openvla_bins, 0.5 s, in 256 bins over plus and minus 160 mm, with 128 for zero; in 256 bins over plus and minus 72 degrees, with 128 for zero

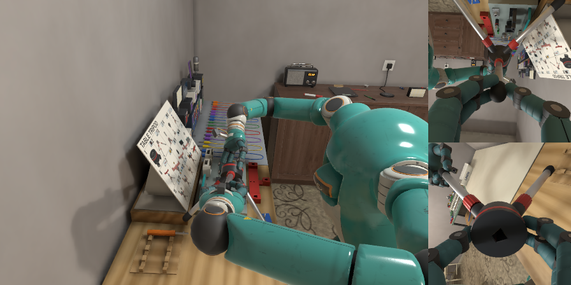R 57 87 885, -11 81 -58, -49 46 74, 56, tips 0 -39 145, 12 35 146, -12 34 146. L 28 111 685, 13 -12 98, -99 -6 12, 8, tips 0 14 144, 12 -9 145, -12 -14 146. Base. Camera 747, 1 -88 -47

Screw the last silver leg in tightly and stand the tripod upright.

128 128 128 128 128 128 83 128 128 128 128 128 128 128 128 128 129 127 128 140 116 223 0 128 126 126 128 129 127 128 130 126 128 128 128
